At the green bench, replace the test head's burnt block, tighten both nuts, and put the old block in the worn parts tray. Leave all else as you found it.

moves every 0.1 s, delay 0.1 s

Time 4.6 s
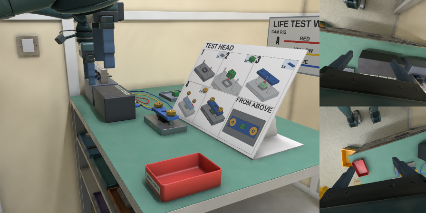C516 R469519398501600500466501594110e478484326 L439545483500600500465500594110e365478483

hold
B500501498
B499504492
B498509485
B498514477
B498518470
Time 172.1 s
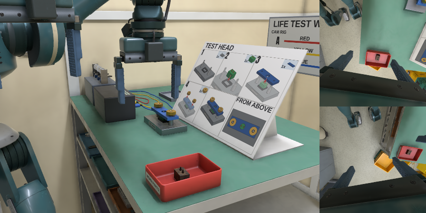C516 R453519353500600499569501573110e393484312 L492538395499600500594501535110e481460465

hold
hold
hold
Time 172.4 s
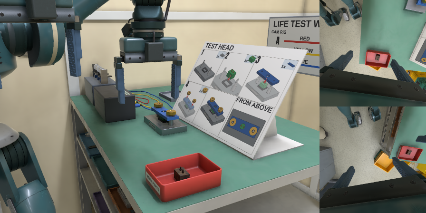C516 R453519353500600499569501573110e393484312 L492538395499600500594501535110e481460465

done
